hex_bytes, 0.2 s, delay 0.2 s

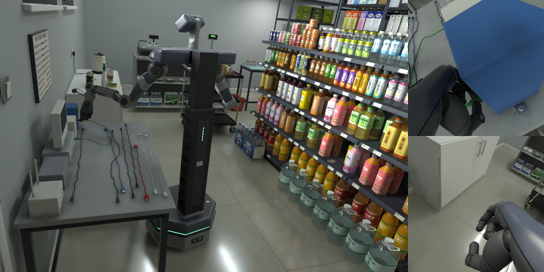R -37 594 2394, -29 94 -18, -53 0 85, 10, tips 17 29 106, 17 65 108, 6 43 74, -10 40 66, -21 39 60. L -753 720 1861, -24 97 -3, -25 -3 97, 0, tips 18 -37 106, 18 -56 108, 6 -45 63, -10 -43 56, -22 -42 51. Base. Camera 752, 4 37 93, 99 -10 0

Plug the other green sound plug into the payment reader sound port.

800800800800800800E518008008008008008008008008008008008008008008007FE7FE7F9800800800FFF7E085A84E7EA7BD8568017EA7E97F87F77EF7FB7F47F2800800800
